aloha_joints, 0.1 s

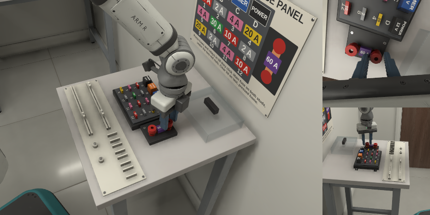R joints 31 41 99 1 40 -125, 542 -283 43, 0 0 -100, 100 7 1, 31. Torso joints 485. Camera 153 -598 626, 51 46 -73, 70 -71 5
[0.533, 0.722, 1.724, 0.010, 0.693, -2.185, 0.28, 0.485]

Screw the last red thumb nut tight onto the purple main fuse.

[0.532, 0.721, 1.727, 0.004, 0.687, -2.676, 0.28, 0.485]
